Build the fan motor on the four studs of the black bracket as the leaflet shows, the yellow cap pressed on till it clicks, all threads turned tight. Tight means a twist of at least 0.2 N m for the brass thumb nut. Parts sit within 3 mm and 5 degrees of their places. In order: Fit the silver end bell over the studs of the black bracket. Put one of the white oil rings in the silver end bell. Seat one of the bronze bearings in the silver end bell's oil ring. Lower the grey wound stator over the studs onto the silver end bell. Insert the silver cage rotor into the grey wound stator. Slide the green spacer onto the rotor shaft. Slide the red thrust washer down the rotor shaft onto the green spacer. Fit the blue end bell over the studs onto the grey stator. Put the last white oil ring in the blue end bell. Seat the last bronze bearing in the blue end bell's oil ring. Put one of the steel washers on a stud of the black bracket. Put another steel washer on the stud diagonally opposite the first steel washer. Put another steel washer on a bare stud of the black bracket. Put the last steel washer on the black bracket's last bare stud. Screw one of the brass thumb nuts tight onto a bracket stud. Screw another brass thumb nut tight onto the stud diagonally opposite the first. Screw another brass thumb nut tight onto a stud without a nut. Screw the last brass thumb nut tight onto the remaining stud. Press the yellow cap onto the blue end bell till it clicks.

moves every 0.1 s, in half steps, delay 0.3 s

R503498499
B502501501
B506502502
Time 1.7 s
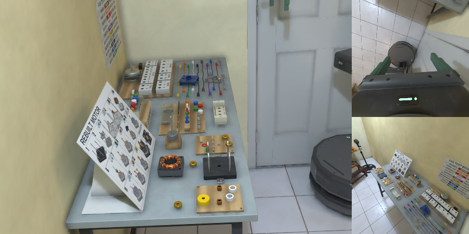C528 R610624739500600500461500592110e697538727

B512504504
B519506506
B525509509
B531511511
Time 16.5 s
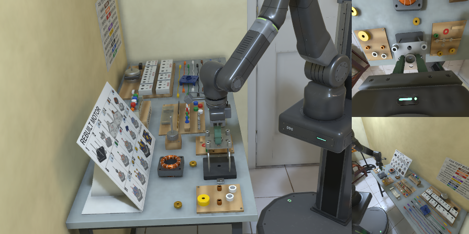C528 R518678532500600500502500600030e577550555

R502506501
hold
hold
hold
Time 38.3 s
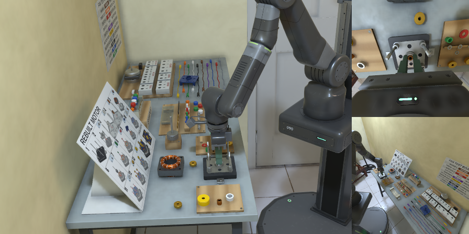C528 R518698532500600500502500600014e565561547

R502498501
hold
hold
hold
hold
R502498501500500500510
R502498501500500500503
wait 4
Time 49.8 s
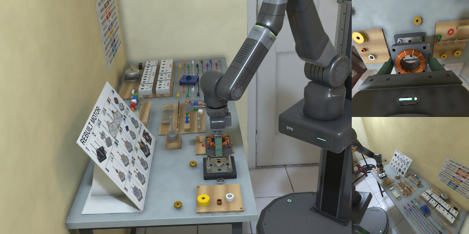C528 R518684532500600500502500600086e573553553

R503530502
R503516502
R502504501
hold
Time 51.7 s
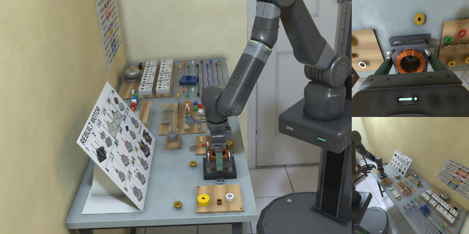C528 R518697532500600500502500600096e566560547

R501440503500500500460
R491440511500500500460
R479444525500500500460
R459460546500500500460
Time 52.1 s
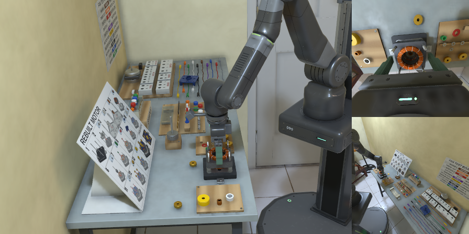C528 R518689532500600500502500600096e570556550

R444474564500500500460
R436482569500500500464
R436484569
R438482570
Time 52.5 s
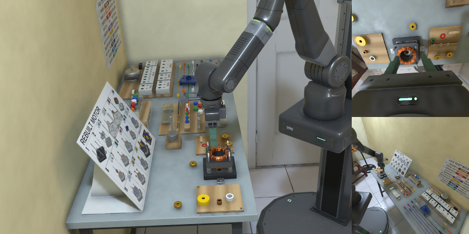C528 R513678537500600500502500600056e573552557

R437482572
R438484570
R439484569
R442486568
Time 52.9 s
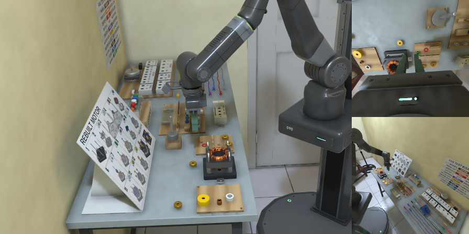C528 R498674553500600499502501600020e566553565

R448492562
R462498545
R478502526502500501500
R491502511
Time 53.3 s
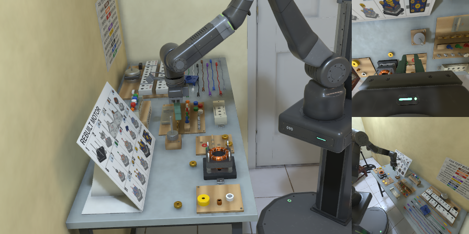C528 R484671569500600499502501600020e558557572

R498502503
hold
R502498501
hold
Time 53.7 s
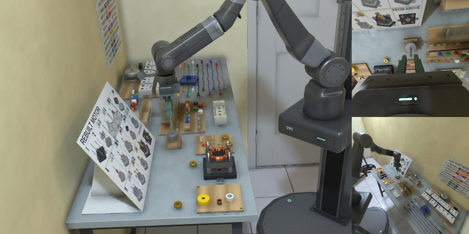C528 R477671575500600500502500600020e554560575

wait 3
R504498500
hold
hold
R503496499
hold
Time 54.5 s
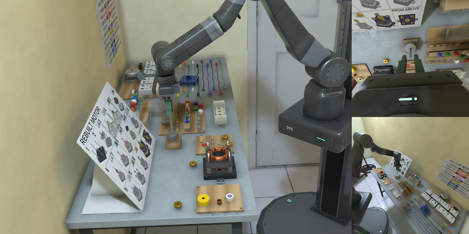C528 R477672576500600500502500600020e554560575

R503498499
R504508500
R504520500
R504530500
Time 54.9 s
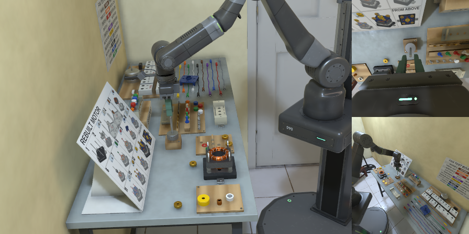C528 R477671576500600500502500600020e554560575

R503534499
R503532499
R504528500
R504520500
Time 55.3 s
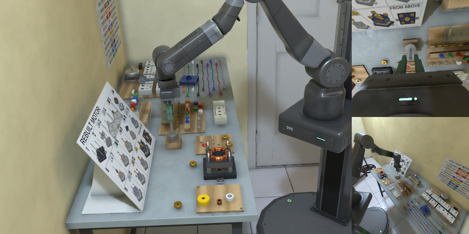C528 R477677576500600500502500600020e552562574

hold
R502500501
R502498501500500500480
hold
